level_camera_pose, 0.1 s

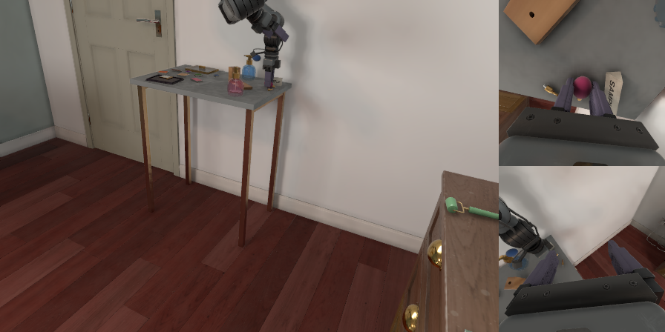R 122 175 1492, 69 58 44, 54 -1 -84, 94. L 122 423 1709, 0 100 0, 35 0 94, 32. Base. Camera 1245, 3 46 89, 100 -6 0
R531544623569558544554499416094 L530606677500600500535500594032 B500500500

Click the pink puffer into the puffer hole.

L530605677500600500535500594022
